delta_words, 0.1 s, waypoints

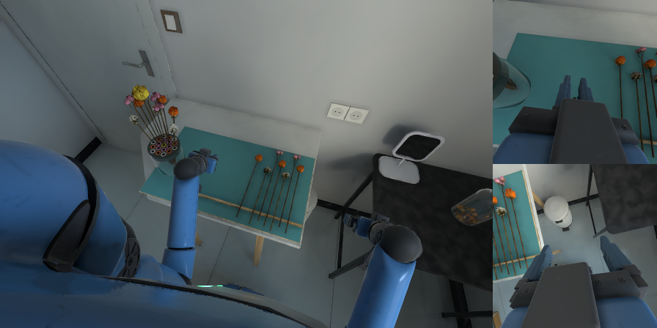R 364 654 242, 20 85 49, 93 0 -38, 94. L -138 680 528, 17 65 74, 94 12 -32, 18. Base. Head 22 54. Camera 834, 0 81 59, 100 0 0

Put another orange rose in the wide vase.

R right 0 tipnear 1 L right 53 down 21 near 1 tipnear 12 ccw 1 tipleft 2 B500500500 E501500
